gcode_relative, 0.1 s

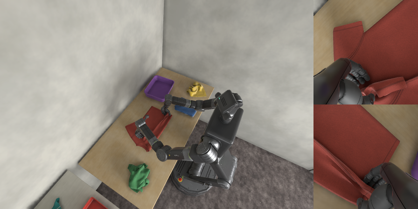R 447 -146 32, -53 1 -85, 85 0 -53, 30, tips 15 24 124, 21 69 125, 4 69 125, -12 70 122, -28 72 110. L 522 156 30, -54 0 -84, -84 0 54, 30, tips 15 -24 124, 21 -69 126, 4 -70 125, -13 -70 122, -28 -72 109. Base. Camera 90 674 1383, 30 -52 -80, -86 -51 0

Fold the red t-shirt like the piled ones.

T1 G91 G1 X3.1 Y0.1 Z-0.2 A-0.2 B-1.6 C0.0 S29.9
T2 G91 G1 X3.2 Y-0.1 Z0.1 A-0.1 B-1.8 C0.0 S30.5
